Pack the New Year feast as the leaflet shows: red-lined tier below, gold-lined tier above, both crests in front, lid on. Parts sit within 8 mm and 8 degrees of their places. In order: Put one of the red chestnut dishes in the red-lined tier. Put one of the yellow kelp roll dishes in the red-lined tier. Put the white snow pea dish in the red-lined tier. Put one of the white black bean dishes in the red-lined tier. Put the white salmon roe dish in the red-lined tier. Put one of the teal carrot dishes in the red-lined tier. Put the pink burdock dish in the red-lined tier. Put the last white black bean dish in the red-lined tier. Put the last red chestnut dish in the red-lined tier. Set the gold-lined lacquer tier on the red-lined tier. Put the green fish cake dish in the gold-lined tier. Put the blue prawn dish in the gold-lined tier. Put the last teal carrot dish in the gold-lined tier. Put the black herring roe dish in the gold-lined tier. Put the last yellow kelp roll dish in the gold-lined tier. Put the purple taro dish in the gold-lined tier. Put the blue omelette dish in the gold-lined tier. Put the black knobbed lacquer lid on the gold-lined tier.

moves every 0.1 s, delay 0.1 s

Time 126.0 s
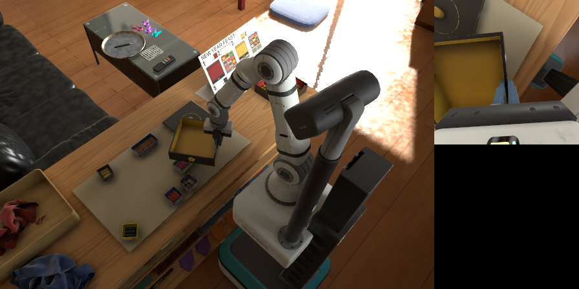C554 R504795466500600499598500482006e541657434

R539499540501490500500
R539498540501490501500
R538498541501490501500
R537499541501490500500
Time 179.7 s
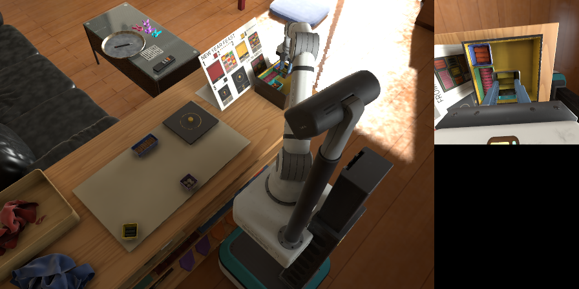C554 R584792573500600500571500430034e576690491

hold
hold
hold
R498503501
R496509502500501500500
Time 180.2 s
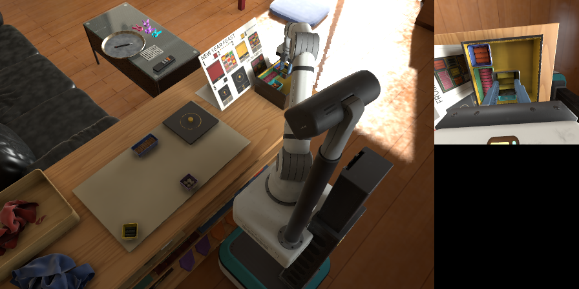C554 R584792573500600500571500430034e576690491

R496516502
R498521500
R500523499
R501522500
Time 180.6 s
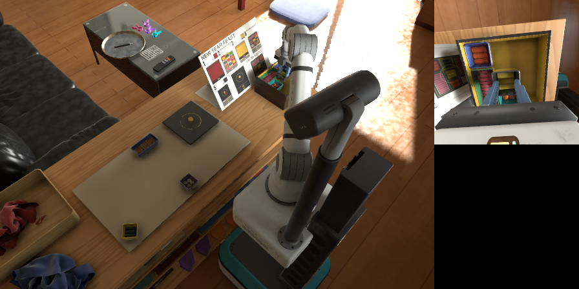C554 R583799574500600500570500429034e575693493

R501518500
R500512500
R500507500
R500504500
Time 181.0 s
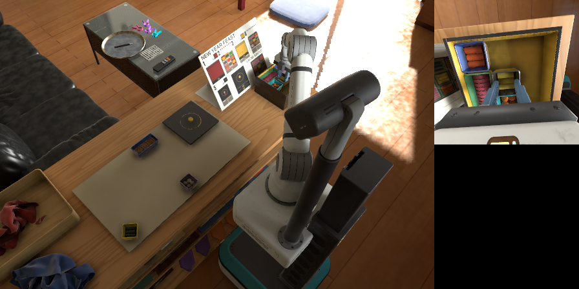C554 R583806574500600500570500429034e576696495

hold
hold
R500500500500500501490
R500500500500500501490
R500500500500500500490
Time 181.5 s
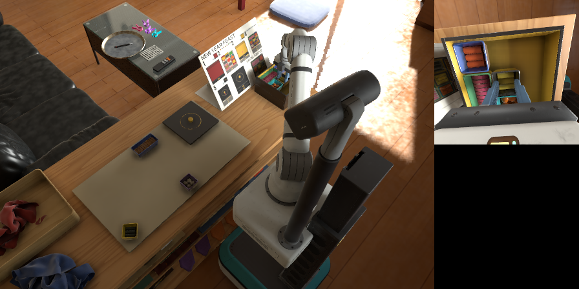C554 R583807574500600500570500429034e576697496

hold
R500500500500500500496
R500500500
R500496500
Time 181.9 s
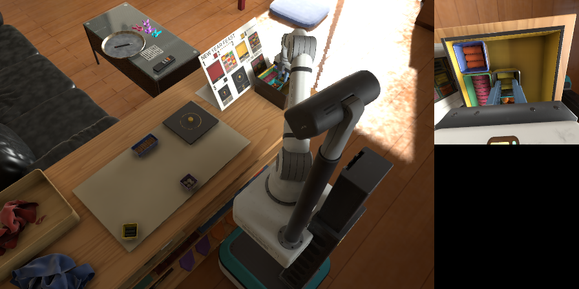C554 R583807574500600500571500429024e576697496

R500490500
R499478498
R497465496500499500500
R489463486500495500500
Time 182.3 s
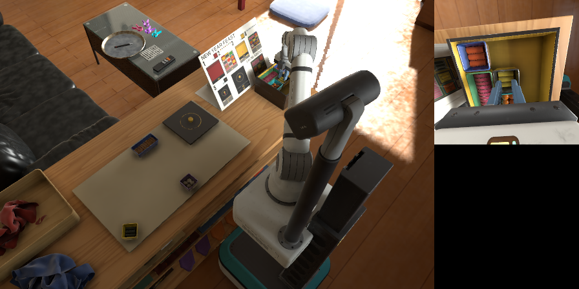C554 R583803574500600500570500429021e576695494

R476472472500490500500
R467485460500486500500
R463494456499485500500
R463498455499485500500
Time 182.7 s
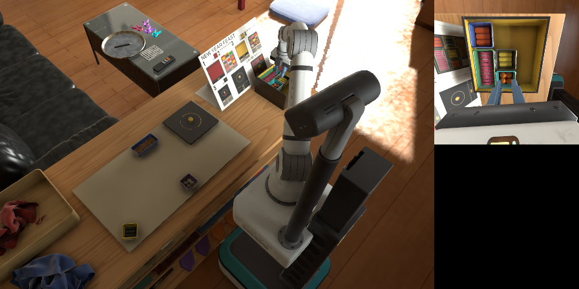C554 R572791561500600501580500441021e569679482

R462500456499485500500
R462499455500484500500
R463500455500484500500
R463500455500485500500
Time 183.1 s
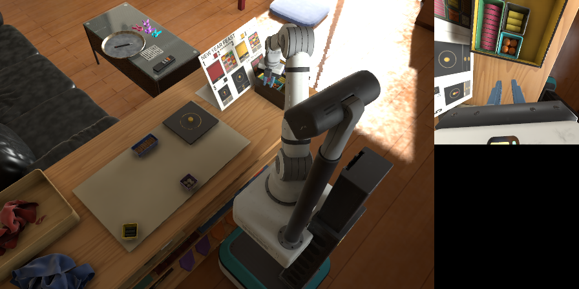C554 R557790543500600501592500460021e562670470

R462500456499485500500
R462499456499485500500
R463500455499485500500
R463500455499485501500
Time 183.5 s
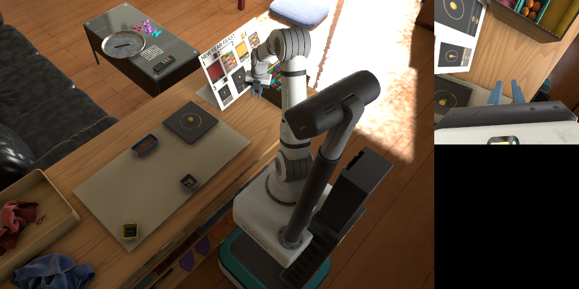C554 R541790524501600500598499481021e555664460

R463500455499485501500
R462500456500485501500
R462500456500485500500
R462500456500484500500
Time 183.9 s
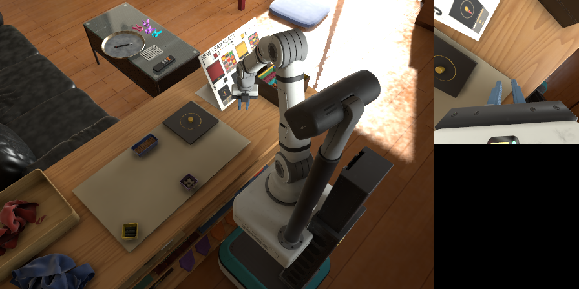C554 R528790508500600500600500500021e551660452

R462500456499484500500
R462500455499485501500
R462499455499485501500
R462499456499485501500
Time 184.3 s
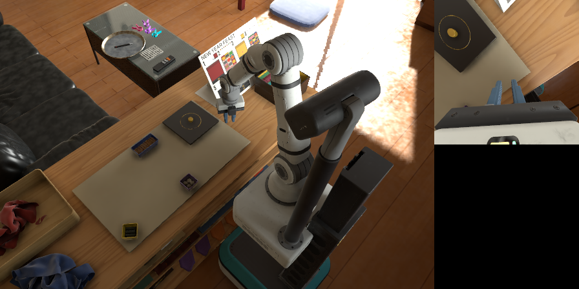C554 R510791487500600500597500525021e544658440

R462500456500485500500
R462500456500485500500
R462500455499485501500
R462500455499485501500
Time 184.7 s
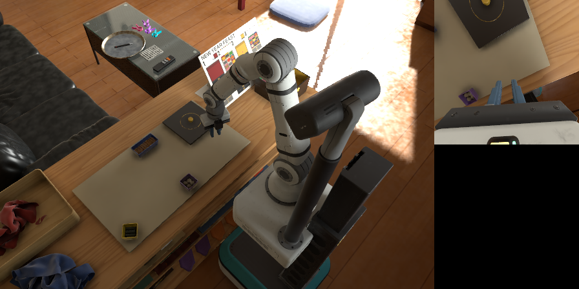C554 R497790471501600501590499543021e540657434

R461500456499485501500
R460499456499485500500
R461499456499485500500
R462500455499484501500
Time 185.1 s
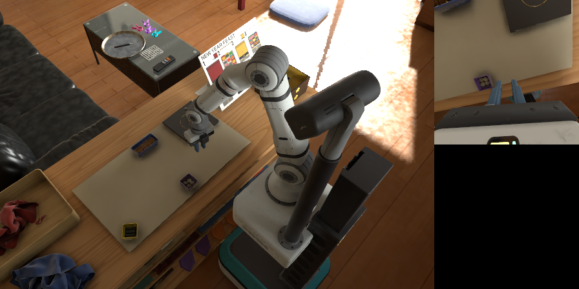C554 R482790452500600500579499561021e534658428

R461500455499484501500
R461499455500485501500
R461500455500485500500
R461500455499485500500
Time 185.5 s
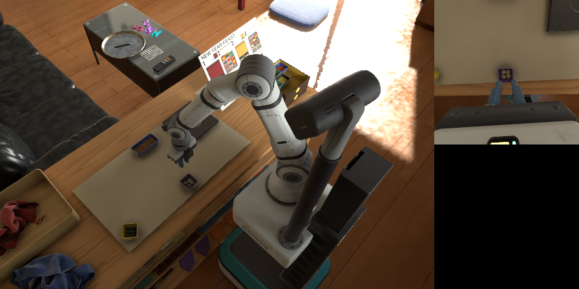C554 R466790434500600501563499577021e525660421

R460500456499485500500
R461499456499485501500
R462499455499485501500
R462500455499485500500
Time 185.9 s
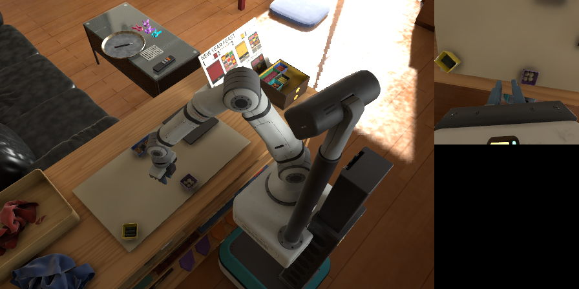C554 R449790413500600500543500590021e514666411

R461501455500485500500
R462503456500485500500
R463505456500484501500
R464513458499485501500
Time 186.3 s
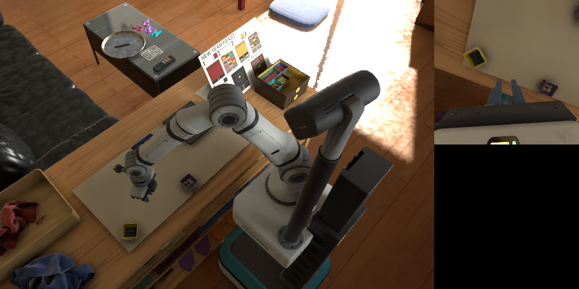C554 R433791395501600501522499598021e503674403

R466523460499485500500
R472532468500485500500
R480539477500486501500
R488538486499489501500
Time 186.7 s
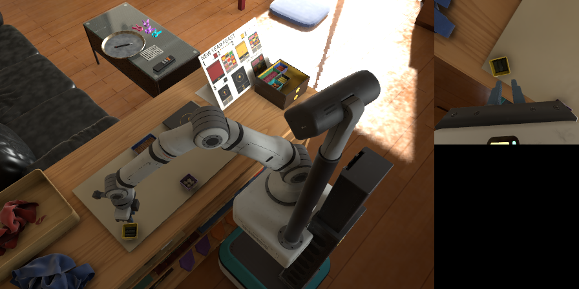C554 R420801379501600501500499600021e491688395

R494530494499494501500
R498518498500497500500
R500509500
R500504500
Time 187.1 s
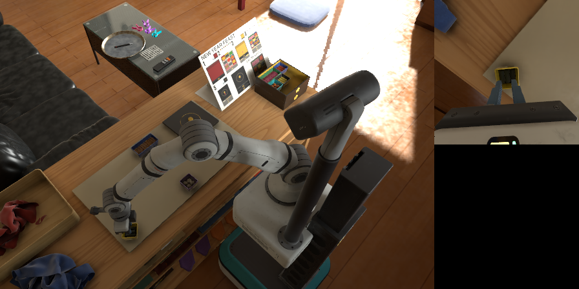C554 R418812377500600500492500600021e488693393

hold
hold
hold
R500500500
R501502501500500501500
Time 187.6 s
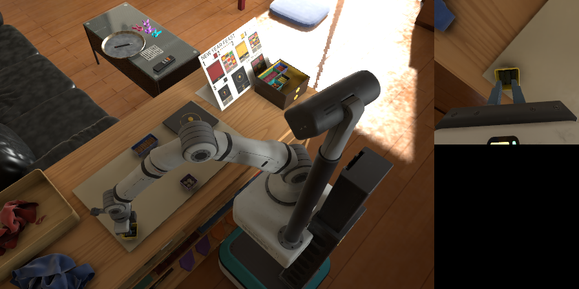C554 R418813377500600500491500600021e487694393

R501504502
R501505502
R501506502500501500500
R501506501
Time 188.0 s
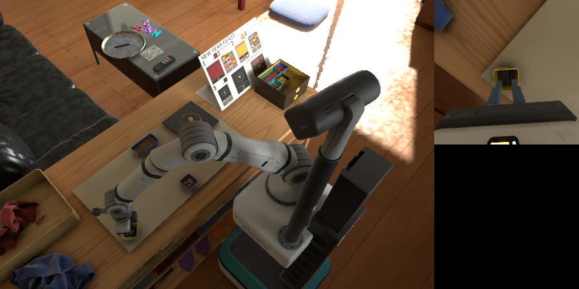C554 R418815377499600500491500600021e487694393

R500505500
R500505500
R500505500
R500505500
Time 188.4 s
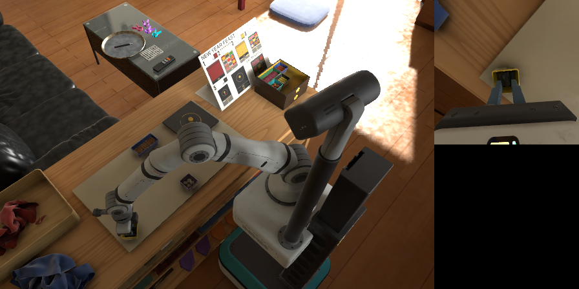C554 R418817377499600500492500600021e486695393

R500505500500500500517
R500504500
hold
hold
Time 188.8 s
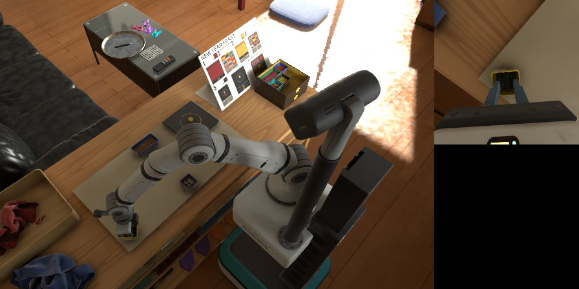C554 R418819377499600500492500600032e485696393

R500500500
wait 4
R500493500
R501485500
R502470501
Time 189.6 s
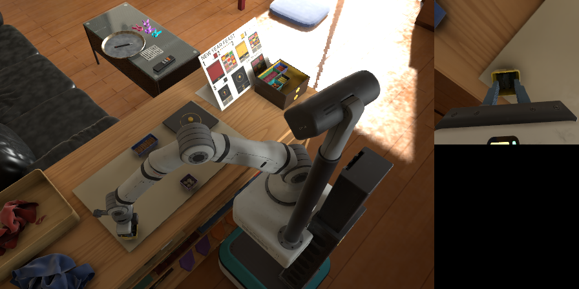C554 R418816377500600500492500600034e486695393

R504459504
R510452512499502499500
R518453521500504499500
R526461530500505500500
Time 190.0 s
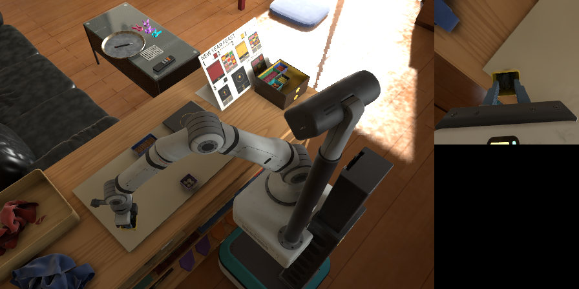C554 R422798382500600500495500600034e495683397

R531470536500505500500
R534480540500505500500
R536487543500505499500
R537493544501506499500
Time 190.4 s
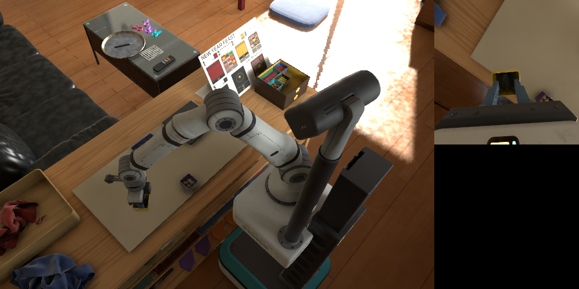C554 R434790396499600499501501600034e505673404

R538496544501506500500
R538498544500505500500
R538499544500505499500
R537500544500505499500
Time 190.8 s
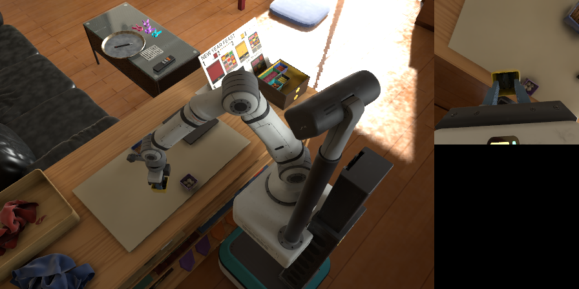C554 R450788414499600499509501600034e516665412

R537500544501505500500
R537500544501505500500
R538500544501505499500
R537500544500505499500
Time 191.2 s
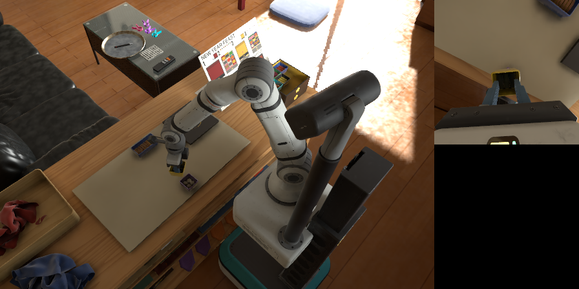C554 R465788432500600500516500599034e526660419

R537499544500505500500
R537499545501506500500
R538500545501506499500
R538500544501505499500
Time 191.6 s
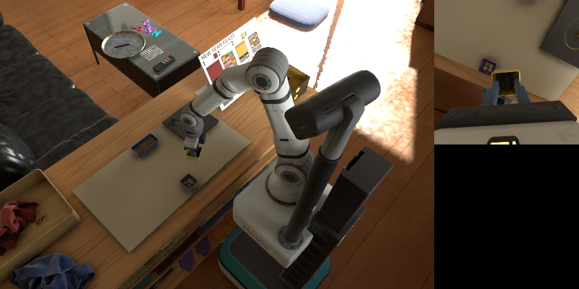C554 R482788453500600499525501597034e536657427

R537500544501505500500
R537500545501505500500
R537500545501505499500
R538500545500505499500
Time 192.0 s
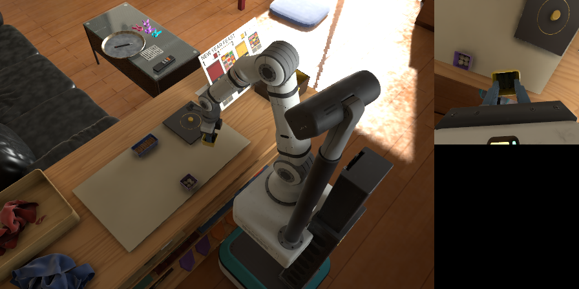C554 R496788469499600500531501595034e541656432

R538499545500505499500
R537499545501505499500
R537500545501505499500
R537500545501505500500
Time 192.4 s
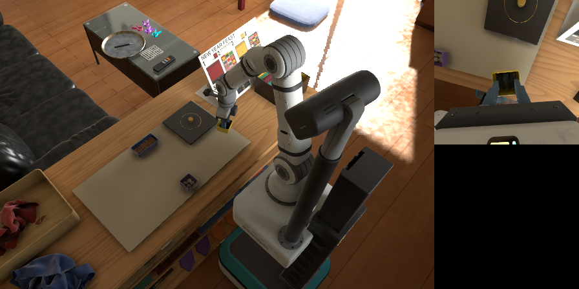C554 R513788489500600499539501592034e548657441

R538500546501505500500
R538499546501505499500
R537499546500505499500
R537500545500506499500
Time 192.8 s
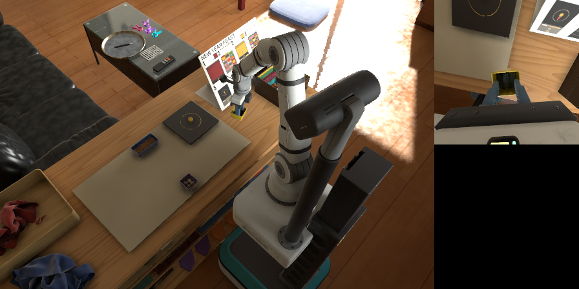C554 R529788507499600499546501589034e553659450

R538500545501506499500
R538499545501505499500
R537499546500505500500
R537500546500505500500
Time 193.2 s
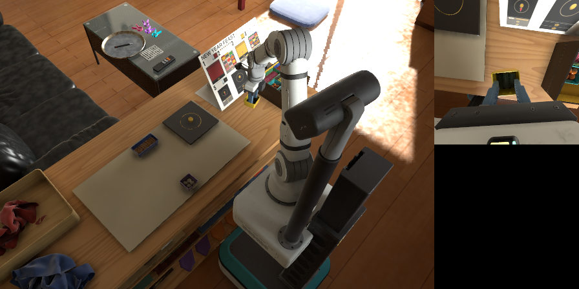C554 R543788523500600500552501586034e557662458

R538500545501505499500
R538500544501505499500
R537499545501505499500
R537500545500505500500
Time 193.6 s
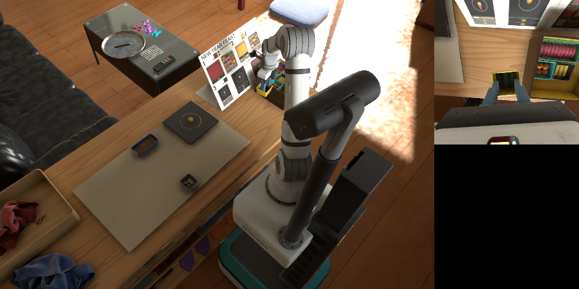C554 R560788544500600500558500581034e564671472

R537499544500505500500
R538500544501506500500
R538500544501506499500
R538501544501505499500
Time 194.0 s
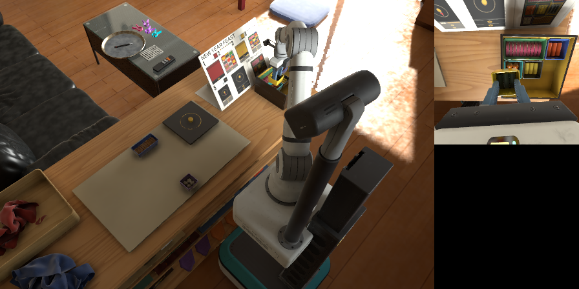C554 R574788560499600500564501577034e570678480

R537501544501505500500
R534503541500505500500
R531505536500504500500
R523508527501503500500
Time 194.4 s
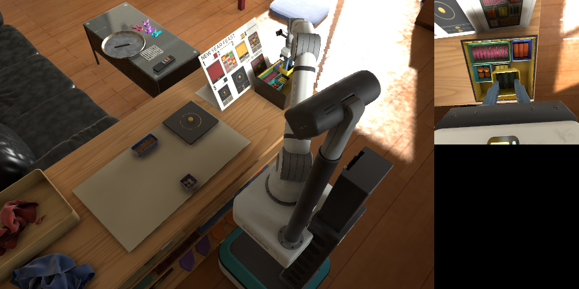C554 R588789578500600499569501572034e577691492

R514508517
R506506508
R502504503
hold
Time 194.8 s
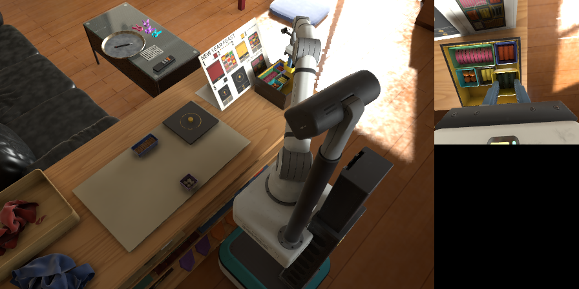C554 R594792584499600500571500571034e581701497

R501500500
hold
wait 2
R501504500500500499500
R502509501
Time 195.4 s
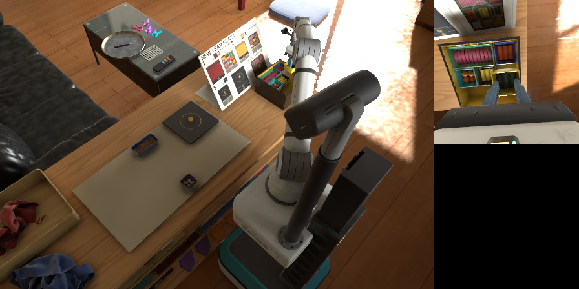C554 R594793584500600500571500571034e581701498

R502516501
R501520500
R500522499
R500521500
